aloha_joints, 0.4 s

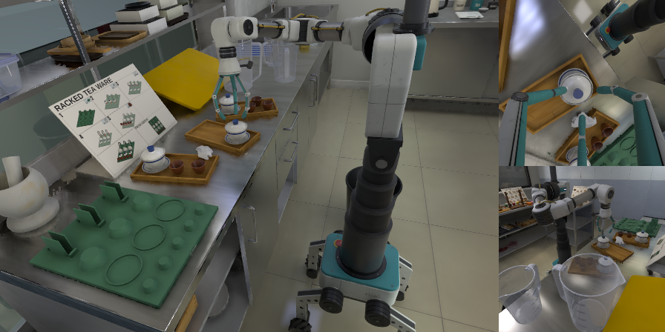R joints 82 41 -71 115 95 -94 -33, 523 -76 967, -8 21 -97, -27 94 22, 70, tips 0 -42 199, 36 20 199, -36 21 199. Torso joints 338. Base. Camera 73 849 1475, 33 -74 -59, -93 -35 -9
[1.427, 0.716, -1.243, 2.000, 1.658, -1.637, -0.577, 0.40, 0.000, -0.042, 0.199, 0.036, 0.020, 0.199, -0.036, 0.021, 0.199, 0.338, 0.000, 0.000, 0.000]

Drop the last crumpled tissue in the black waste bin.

[1.517, 0.317, -1.361, 1.652, 1.509, -1.726, -0.532, 0.40, 0.000, -0.042, 0.199, 0.036, 0.020, 0.199, -0.036, 0.021, 0.199, 0.338, 0.000, 0.000, 0.000]
